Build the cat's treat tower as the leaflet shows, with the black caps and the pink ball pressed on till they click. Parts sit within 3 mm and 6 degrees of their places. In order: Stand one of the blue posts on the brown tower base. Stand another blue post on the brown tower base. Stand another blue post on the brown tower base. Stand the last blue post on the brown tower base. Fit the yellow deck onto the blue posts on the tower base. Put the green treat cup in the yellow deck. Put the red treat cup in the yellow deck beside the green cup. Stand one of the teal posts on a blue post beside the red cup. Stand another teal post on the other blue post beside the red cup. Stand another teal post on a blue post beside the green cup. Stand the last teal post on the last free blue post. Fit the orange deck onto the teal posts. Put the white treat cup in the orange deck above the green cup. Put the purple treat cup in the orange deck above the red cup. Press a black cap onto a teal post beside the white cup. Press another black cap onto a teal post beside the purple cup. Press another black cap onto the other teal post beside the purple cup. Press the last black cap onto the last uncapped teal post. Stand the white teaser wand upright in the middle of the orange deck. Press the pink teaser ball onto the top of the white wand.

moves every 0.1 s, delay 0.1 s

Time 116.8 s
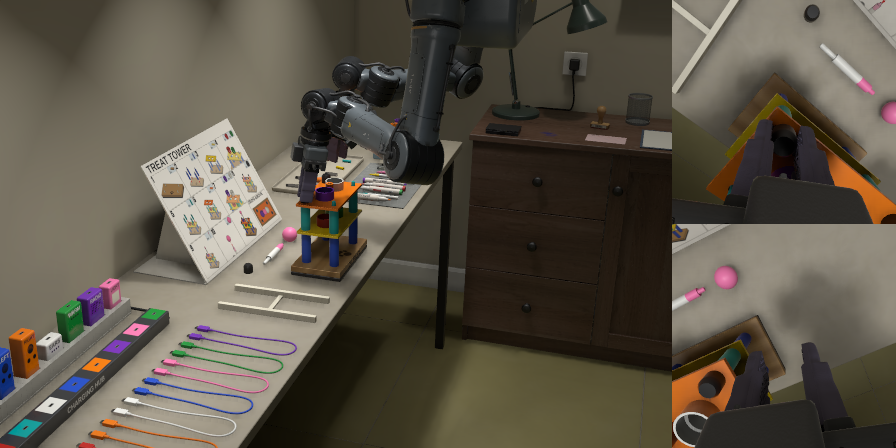C522 R500676804487599509555500583030e579633843 L482683752483598497480500598021e537635678

hold
hold
hold
L501502499500500500510
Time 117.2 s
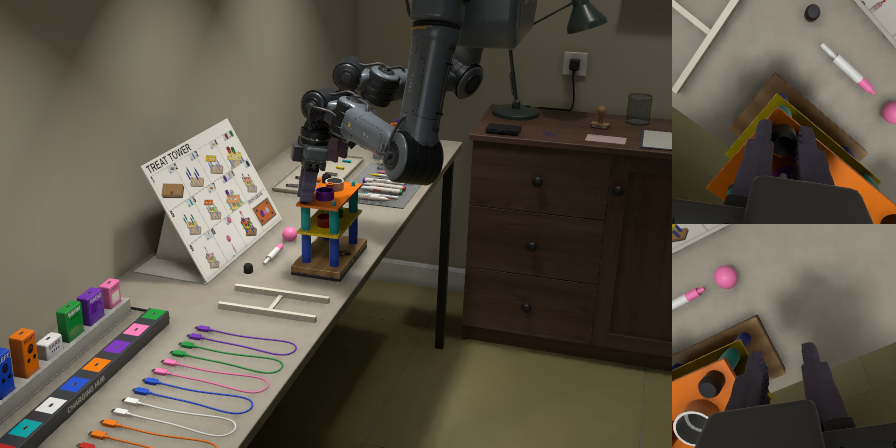C522 R500676804487599509555500583030e579633843 L482683752483599496480500598021e536635678

hold
hold
hold
hold
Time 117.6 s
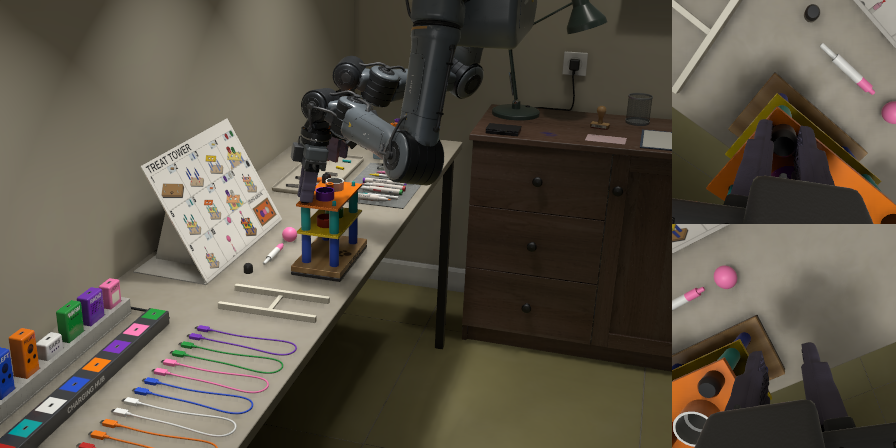C522 R500676804487599509555500583030e579633843 L482683752483598497480500598021e536635678

hold
L500498500
L499487500
L496477500500501500505
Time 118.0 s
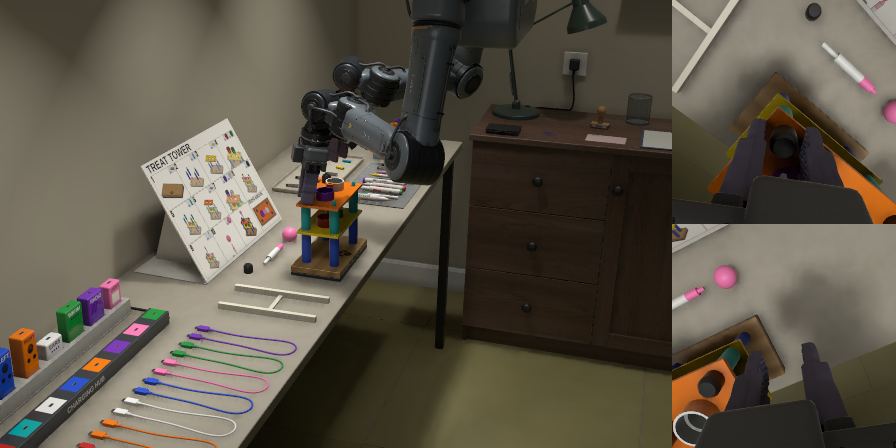C522 R500676804487599509555500583030e579633843 L483684751483599496480500598031e537635678

L486482499500505500500
L477495498500509499500
L475513499500513499500
L477526500500515499500
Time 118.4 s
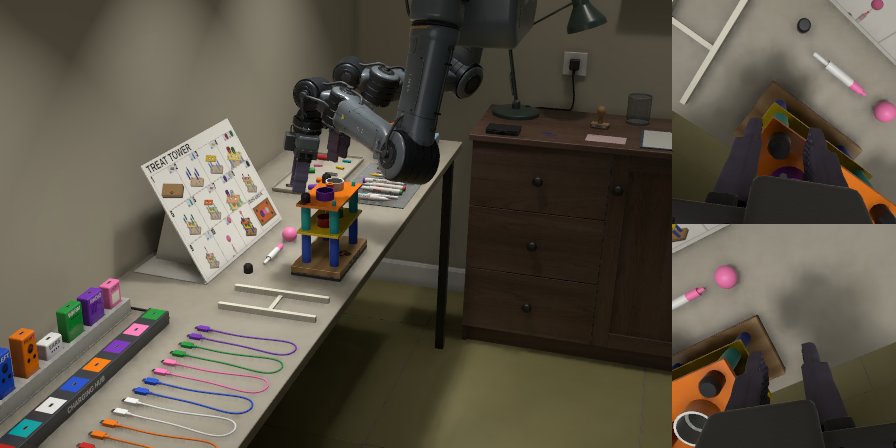C522 R500676804487599509555500583030e579633843 L477677751484599498488500599036e535635680

L478532499500517500500
L477533498500517500500
L478533498500517500500
L478532499500517501500
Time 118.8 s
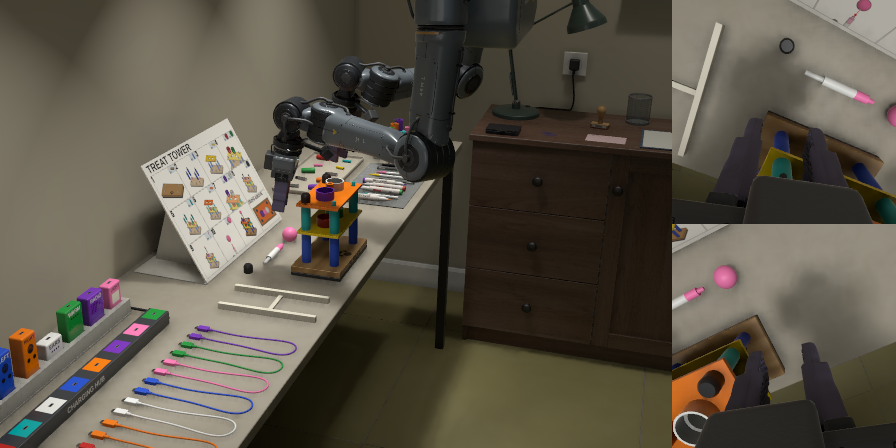C522 R501676804487599509555500583030e579633843 L467690750485599502512500599036e543638693

L478533499500518501500
L477533498500518501500
L478532499501517501500
L480530499501516501500
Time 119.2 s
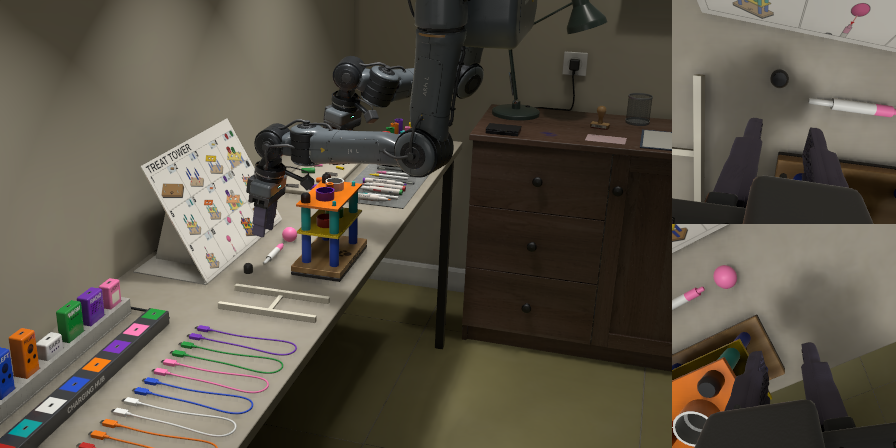C522 R500676804487599509555500583030e579633843 L457704750486599506538500592036e543638703

L486526500501512501500
L491520501500507501500
L497511501500504501500
hold
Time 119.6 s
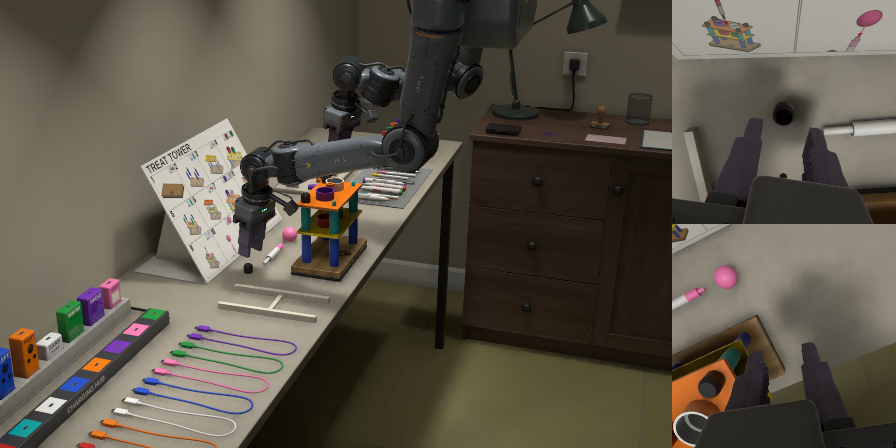C522 R500676804487599509555500583030e579633843 L450716750486599509555500584036e537637708

L500500499
hold
L499501500
L499510501500499500500
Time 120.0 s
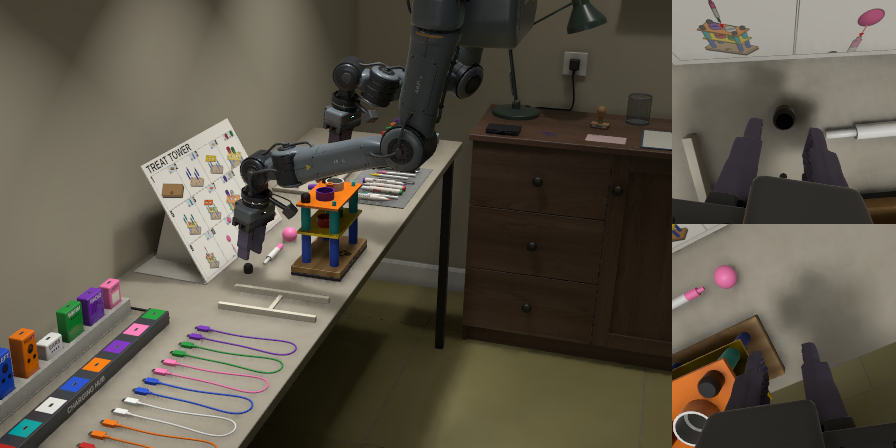C522 R500676804487599509555500583030e579633843 L450717750486599510556500583036e536637707

L498520502
L497522503
L497519502
L498511501
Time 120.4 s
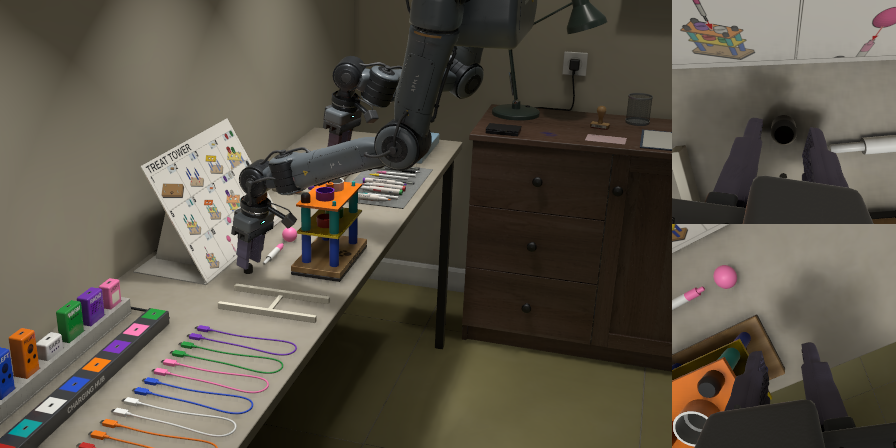C522 R500676804487599509555500583030e579633843 L449724751486599509555500583036e533636709

hold
hold
L501500500500500500464
hold
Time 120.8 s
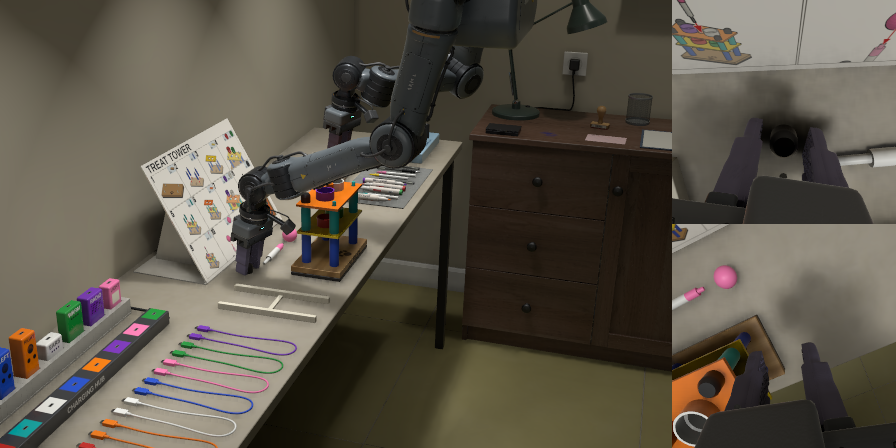C522 R500676804487599509555500583030e579633843 L449727751486599509555500583036e531636710

L500500500
hold
hold
hold
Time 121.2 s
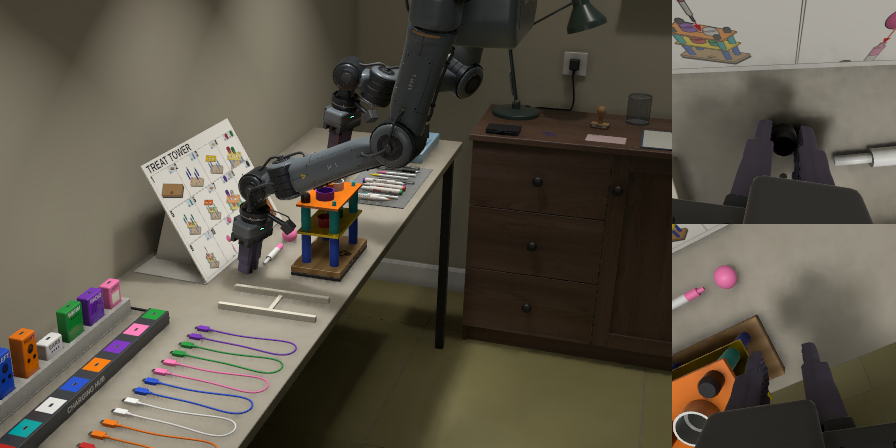C522 R500676804487599509555500583030e579633843 L449727751486599509555500583021e531636710

L500498500
L502487499
L505475498
L509464497500502499500
L512456498500504499500
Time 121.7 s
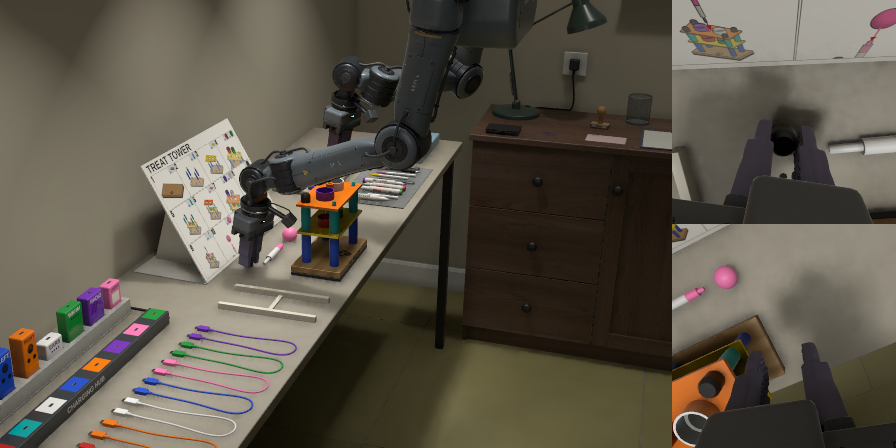C522 R500676804487599509555500583030e579633843 L450721750486599509555500583021e535637708

L514453498500505500500
L515453498500505500500
L515454499499505500500
L516454500499505500500
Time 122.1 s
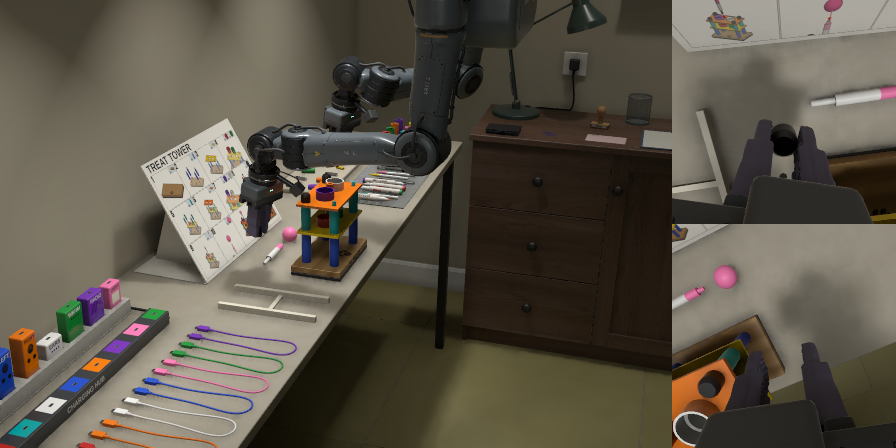C522 R501676804487599509555500583030e579633843 L456701749486599511561500579021e544638704

L520455499500505499500
L525459498500505499500
L533467498500504500500
L540475497500504500500
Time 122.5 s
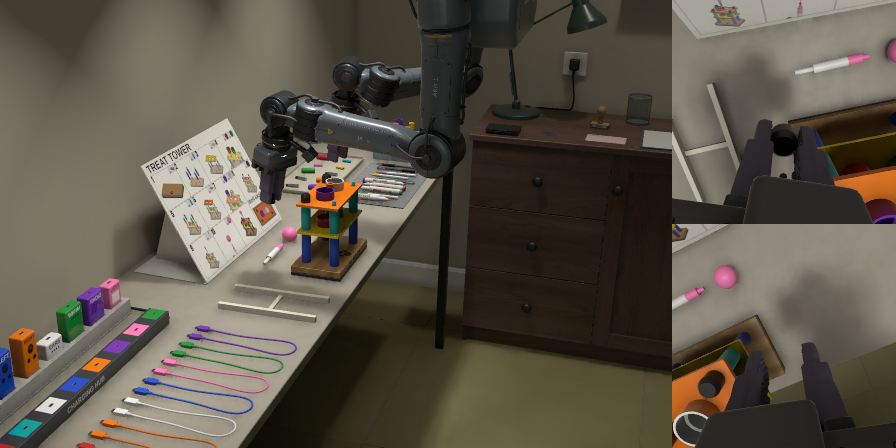C522 R500676804487599509555500583030e579633843 L465681749487599511567500575021e551638701

L546485496500505499500
L548494496500505499500
L549500496500505500500
L546503496500505500500
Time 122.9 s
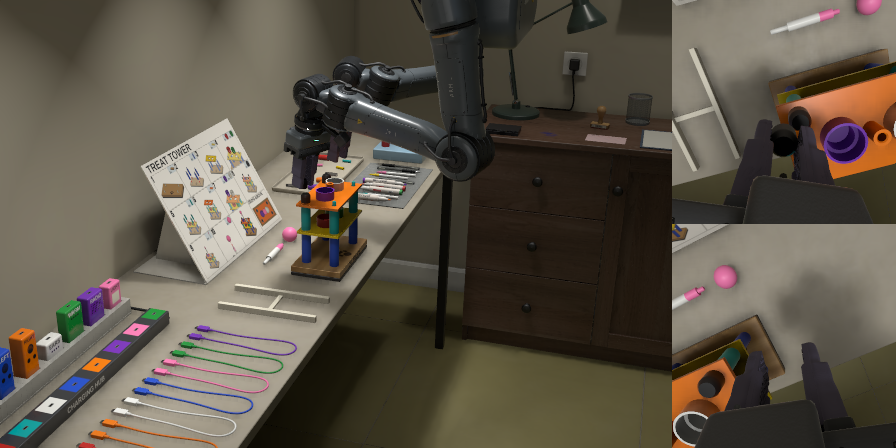C522 R500676804487599509555500583030e579633843 L484673748488599512571500570021e565637692

L532510498
L516516500500502499500
L505512500
hold
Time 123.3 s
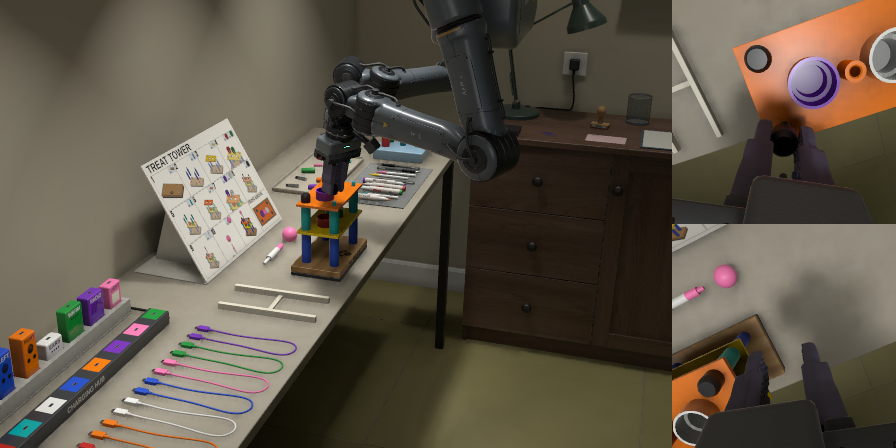C522 R501676804487599509555500583030e579633843 L498677746489599512575500566021e572633681

hold
L500500500
hold
L500504500501500500500
L500508500501500501500
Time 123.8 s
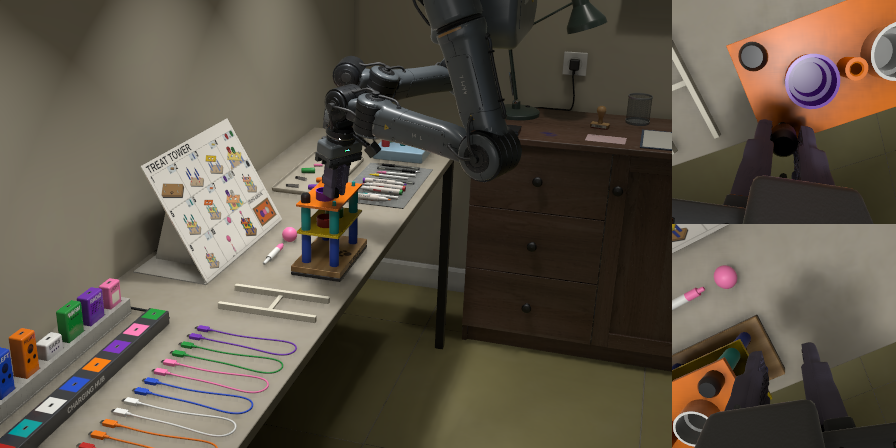C522 R500676804487599509555500583030e579633843 L499678747489599512575500566021e573633681

L501510500
L500509499
L500507500
L500505501
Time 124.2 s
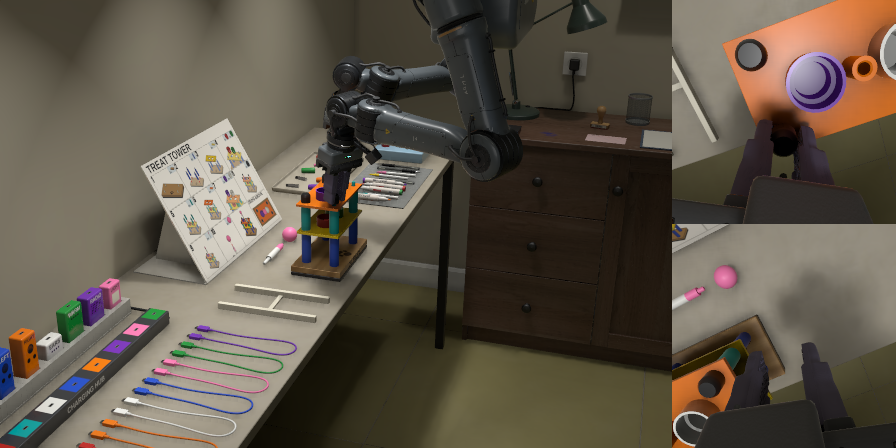C522 R500676804487599509555500583030e579633843 L499682746488598513575500566021e573632679

L500503500
hold
hold
L500505499
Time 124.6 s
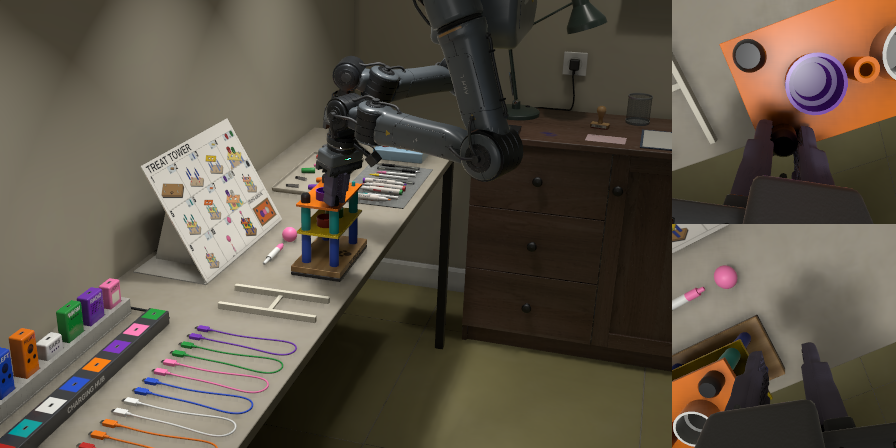C522 R500676804487599509555500583030e579633843 L499683747488598513575500566021e573632680

L501508499
L501511499
L501513499
hold
